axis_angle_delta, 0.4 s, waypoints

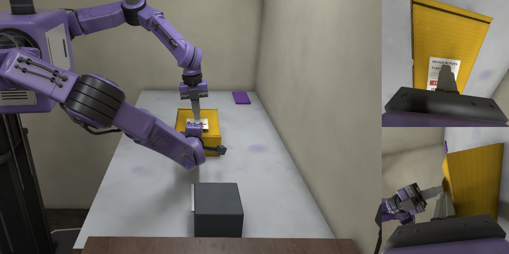R 550 -58 89, 22 97 -9, -2 -9 -100, 0. L 561 23 100, 13 -1 -99, 98 -14 13, 0. Base. Camera 418 -1005 548, 11 90 -43, 99 -11 1

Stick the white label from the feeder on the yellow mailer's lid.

right position: 0.0 0.0 0.5; rotation: -0.62 -0.30 -0.73 0.1; gripper: 1.4
left position: 0.0 -0.4 -1.5; rotation: -0.71 -0.64 0.29 0.3; gripper: 0.0
base: 0.0 0.0 0.0
